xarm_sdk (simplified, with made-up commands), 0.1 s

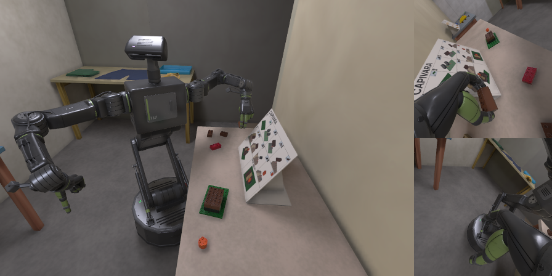R 339 -449 72, 0 -1 -100, -98 19 0, 86, tips 15 -4 124, 24 97 125, 7 97 125, -10 40 66, -22 39 59. L 235 426 147, 1 0 -100, -87 50 -1, 57, tips 15 -9 124, 24 -81 125, 6 -81 125, -11 -42 56, -22 -42 51. Base. Camera 1042 -261 680, -74 42 -52, 48 88 2
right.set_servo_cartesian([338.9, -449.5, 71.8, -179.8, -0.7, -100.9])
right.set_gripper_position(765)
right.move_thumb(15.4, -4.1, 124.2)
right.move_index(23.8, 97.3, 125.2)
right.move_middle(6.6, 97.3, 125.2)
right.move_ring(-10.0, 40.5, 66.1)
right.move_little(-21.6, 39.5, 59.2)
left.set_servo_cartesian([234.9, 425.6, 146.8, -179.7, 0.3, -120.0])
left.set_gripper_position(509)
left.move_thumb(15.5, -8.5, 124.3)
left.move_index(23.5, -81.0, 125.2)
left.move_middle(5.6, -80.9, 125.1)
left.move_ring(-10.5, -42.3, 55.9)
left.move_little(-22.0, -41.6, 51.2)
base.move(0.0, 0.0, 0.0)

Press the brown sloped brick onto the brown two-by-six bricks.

right.set_servo_cartesian([339.4, -449.3, 71.6, -179.8, -0.7, -100.9])
right.set_gripper_position(767)
right.move_index(23.8, 97.2, 125.3)
right.move_middle(6.6, 97.8, 124.7)
right.move_little(-21.3, 39.7, 59.6)
left.set_servo_cartesian([271.2, 382.8, 144.6, -179.4, 0.2, -117.9])
left.set_gripper_position(380)
left.move_thumb(17.4, -42.4, 117.8)
left.move_index(22.6, -62.5, 122.2)
left.move_middle(5.9, -63.4, 120.1)
left.move_ring(-10.3, -42.2, 55.9)
left.move_little(-21.6, -41.6, 51.1)
base.move(0.1, 0.1, 0.0)
